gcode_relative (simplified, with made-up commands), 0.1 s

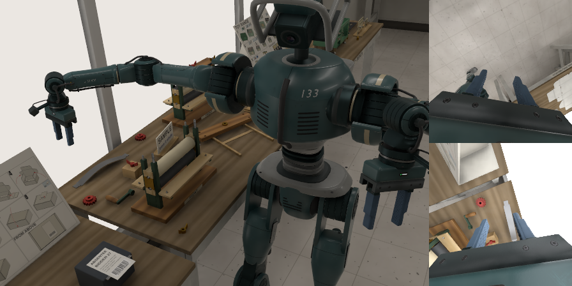R 252 -764 228, 5 -5 -100, -13 -99 5, 54. L 395 318 394, 24 0 -97, 75 -64 19, 58. Base. Camera 1122 405 986, -72 -46 -51, -51 86 -5

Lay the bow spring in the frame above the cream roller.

T1 G91 G1 X-10.6 Y-5.0 Z-23.5 A0.5 B0.5 C0.0 S53.6
